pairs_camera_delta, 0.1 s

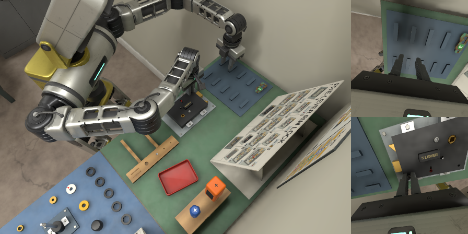R 63 -112 1023, 6 47 88, -74 61 -27, 8. L 222 -232 1035, 5 46 89, 62 68 -39, 32. Base. Camera 896, -6 -47 -88

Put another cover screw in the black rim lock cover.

R: position x=+1 y=+0 z=+0 rotation rx=-0.1 ry=+0.0 rz=+0.0 grip=+15 | L: position x=+0 y=+0 z=+0 | base forward=+0 left=+0 turn_left=+0.0
